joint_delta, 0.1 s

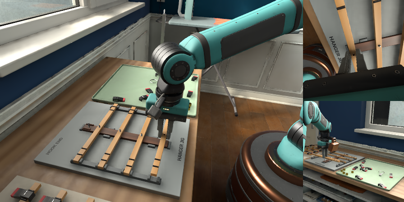R joints -25 16 93 0 71 122, 734 316 63, 0 0 -100, 99 -12 0, 14. Base. Camera 738 764 467, 7 -83 -55, -99 -12 4

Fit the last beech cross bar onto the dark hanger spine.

R500501503500496500486
